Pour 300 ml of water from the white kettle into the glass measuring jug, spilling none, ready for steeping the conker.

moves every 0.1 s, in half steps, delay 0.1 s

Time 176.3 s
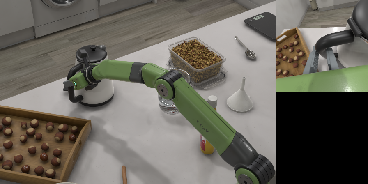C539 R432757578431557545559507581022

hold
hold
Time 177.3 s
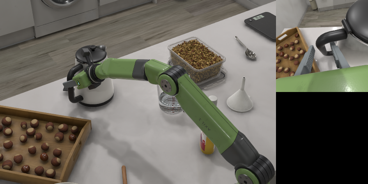C539 R436754575432557546559505581048

R540442473
R539436476
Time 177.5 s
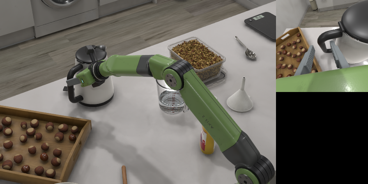C539 R440749573432557546559505581048

R531436481
R524438486
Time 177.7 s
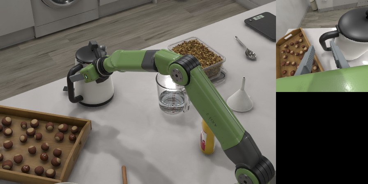C539 R443742570432557546559505581048

R515452490
R509466492
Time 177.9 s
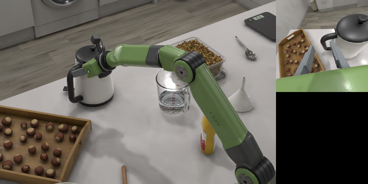C539 R445737569432557546559505581048

R505484495
hold
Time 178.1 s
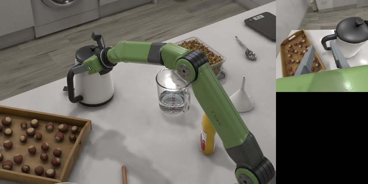C539 R446733568432557546559505581048

R500498500
hold
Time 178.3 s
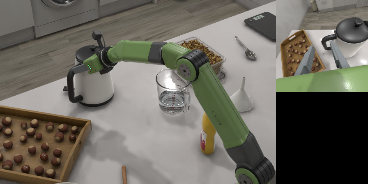C539 R446733568432557546559505581048

hold
hold
